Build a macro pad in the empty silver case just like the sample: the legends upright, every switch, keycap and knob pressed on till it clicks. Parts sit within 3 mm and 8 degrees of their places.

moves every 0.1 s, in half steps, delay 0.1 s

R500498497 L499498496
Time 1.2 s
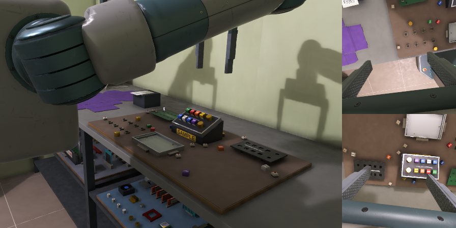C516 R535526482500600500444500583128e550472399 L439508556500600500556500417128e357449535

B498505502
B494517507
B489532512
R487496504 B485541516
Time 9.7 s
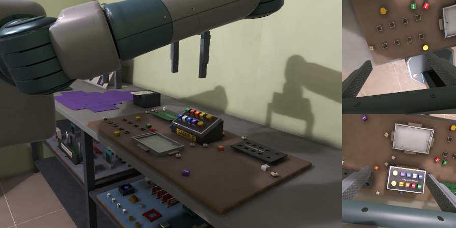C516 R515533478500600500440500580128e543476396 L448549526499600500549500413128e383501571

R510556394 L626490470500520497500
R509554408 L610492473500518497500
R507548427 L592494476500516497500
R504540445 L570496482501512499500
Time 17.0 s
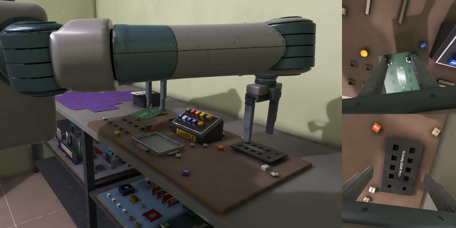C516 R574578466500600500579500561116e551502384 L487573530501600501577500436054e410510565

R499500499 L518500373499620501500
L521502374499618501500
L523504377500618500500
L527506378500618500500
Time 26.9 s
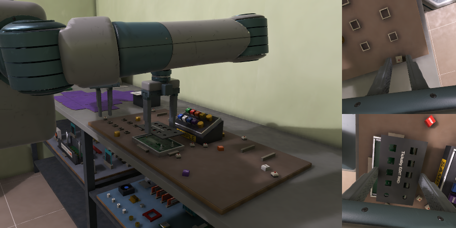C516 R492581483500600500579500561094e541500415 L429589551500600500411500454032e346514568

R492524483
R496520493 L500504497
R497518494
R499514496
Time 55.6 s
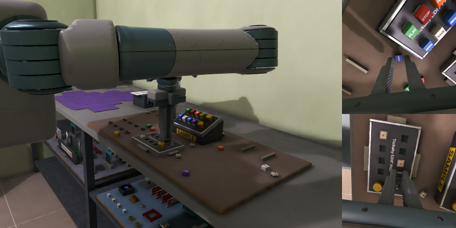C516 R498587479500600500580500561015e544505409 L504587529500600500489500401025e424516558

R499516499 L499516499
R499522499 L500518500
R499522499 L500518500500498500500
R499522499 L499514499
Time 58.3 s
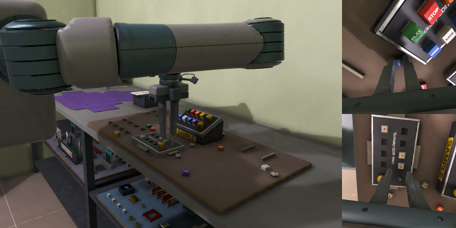C516 R501581472500600500586500551032e547501401 L504591529500600500490500401017e424518558

R537500410500552500500 L476436489500508500500e485464511
R529504425500544500500 L456424469500522500500e478458514
R521506443500534500500 L433424444500540500500e474460516
R515506463500524500500 L418436418499556501500
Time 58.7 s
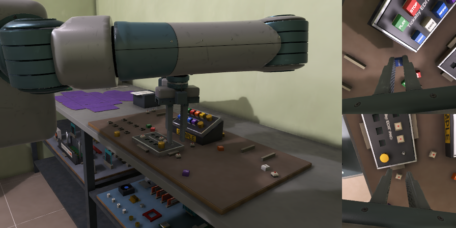C516 R506581458500600501597500525032e550501386 L498580525501600501479501402017e420511560

R508504476497514500500 L412454396500564503500
R505500488497508500500 L417472387500566503500
R502500493 L424486383500564503500
L438494389497558503500
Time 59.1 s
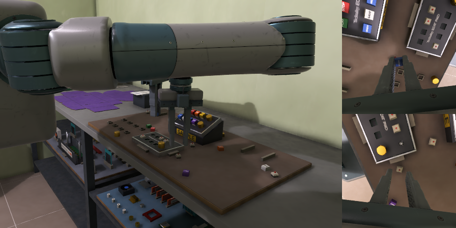C516 R508582455500600500598500519032e551502383 L484574507501600501445502417017e419508561

L451502398497552503500
L466506415499542501500
L478506434499532501500
L487504453499522501500
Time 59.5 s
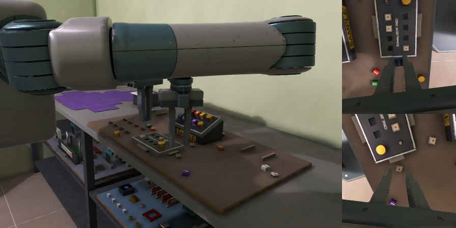C516 R508582455500600500598500519032e551502383 L478575492500600501424501434017e425509558

L493504471
L495502483500506500500
hold
L497500497500502500500
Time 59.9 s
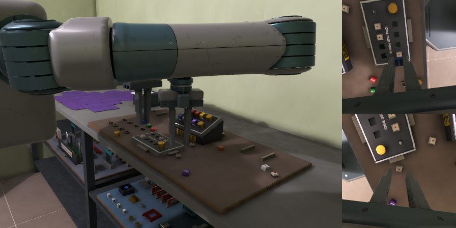C516 R508582455500600500598500519032e551502383 L477575488500600500421500439017e427510556

hold
hold
L499498499
L499500499
L499510499
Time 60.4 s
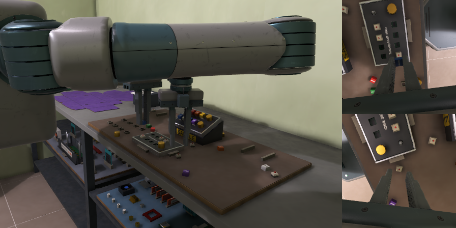C516 R508582455500600500598500519032e551502383 L477575488500600500421500439017e427510556

R499500499 L500522497
R499504499 L500534497
R499506499 L500540500e500524497
R497510500 L499536499e499522499
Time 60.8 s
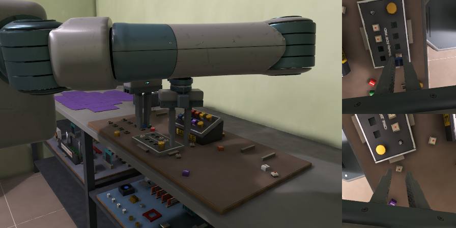C516 R508583455500600500598500519032e551502383 L477580488499600500421500439017e428513556

R497512500 L497530500e499518499
R497516500500502500500 L497522500e499516499
R499516499 L497516500e497510503
R499516499e501508499 L499512499
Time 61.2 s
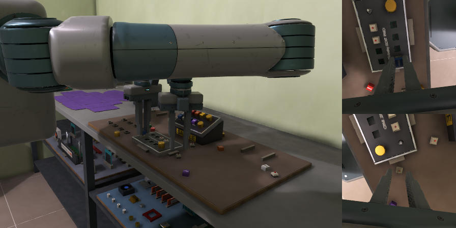C516 R508585455500600500598500518032e551503384 L477585488500600500421500439017e427516556

R499518499 L499514499
R499514499 L499512499
R497516500 L497516500
R497516500 L497522500
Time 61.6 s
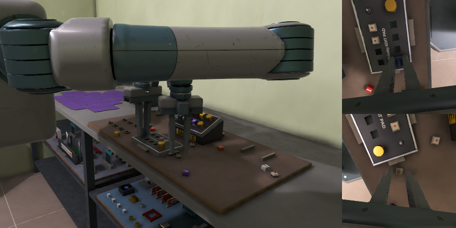C516 R508588455500600500598500518032e551505384 L477586488500600500421500439017e427516556

R500516500 L497524500500500500500
R500512500 L499518499
R500510500500500500490 L499512499
R500506500 L499506499
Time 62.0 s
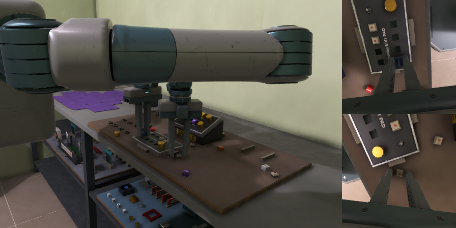C516 R508591455500600500598500518022e551506384 L477587488500600501421500439017e427516556

R500504500 L499500499
hold
hold
hold
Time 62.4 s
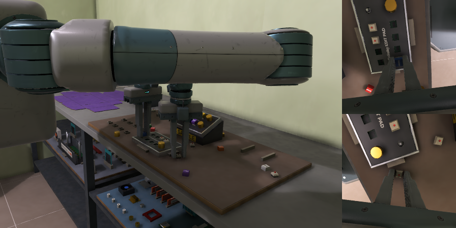C516 R508591455500600500598500518022e551507384 L477586488500600500421500439017e427516556

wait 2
R497500500501500499497 L497500500500500500510
L497500500500500500507
hold
R499498499500500500500
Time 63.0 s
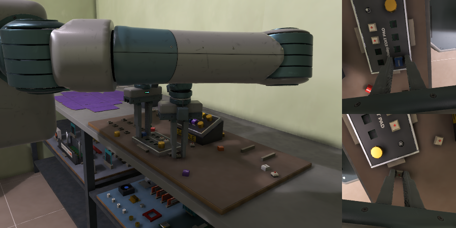C516 R508592455500600500598499518019e551507384 L477587488500600500421500439024e427516556

R499498499500500500497 L499490499
L499476499
R499498499500500500497 L486466505500500500513
R499498499500500500495 L464462517
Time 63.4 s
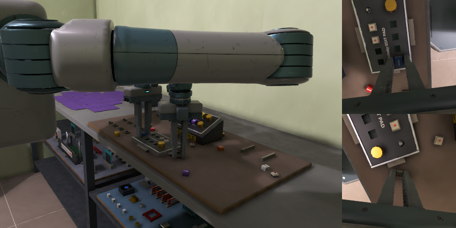C516 R508592455500600500598500518016e551507384 L477585488500600500421500439027e427515556

R497490500500500500492 L436470534
R497476500500500500492 L410484546
R493456504500494500493 L400496553
R485434511500486500500 L404504549
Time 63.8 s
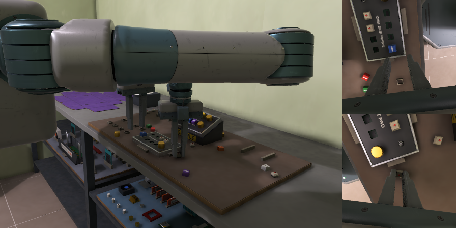C516 R508589455500600500598500518015e551505384 L466580494500600500421500439037e414513563

R467424527500472500500 L423508540
R444428545500456500500 L440508530
R429446559500448500500e475466595 L459506521
R427466563500448500500e472476598 L474504513
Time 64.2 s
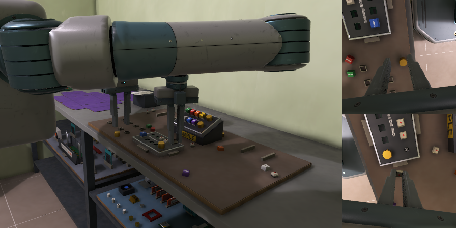C516 R502578460500600501594500535015e549498393 L454582500500600500421500439037e401514568

R436484555500458500500 L486502505
R450494540500468500500 L493500501
R465500527500478500500
R479502516500486500500
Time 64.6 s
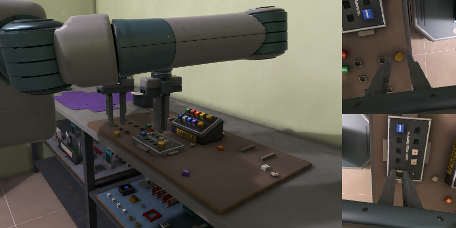C516 R491575470501600500582500557015e545496406 L451582502500600500421500439037e399514568

R488502508501492501500
R494500503
hold
hold
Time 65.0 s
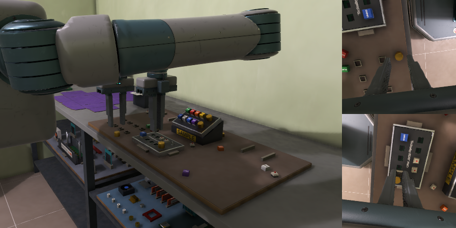C516 R489575471500600500579500561015e544497407 L451582502500600500421500439037e399514568

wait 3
R500500497
hold
hold
R502512496 L500500497
R502526496 L500502497
R502540496 L500504497
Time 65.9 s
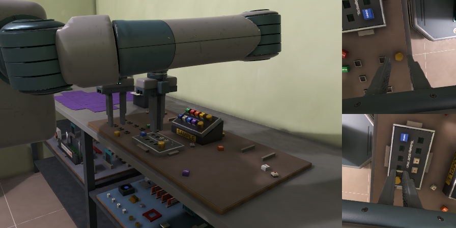C516 R490577471500600500579500561015e544498407 L451582502500600500421500439037e399514568

R500546497 L499506499
R500544497 L499510499
R499536499 L499512499
R499526499 L499514499
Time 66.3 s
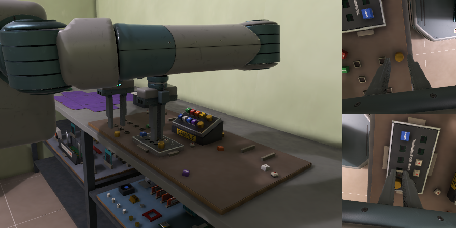C516 R490585471500600500579500561015e545503407 L451584502500600500421500439037e399515568

R499520499 L499514496
R500516497 L500516497
R500514497 L500516497
R500514497 L499518499
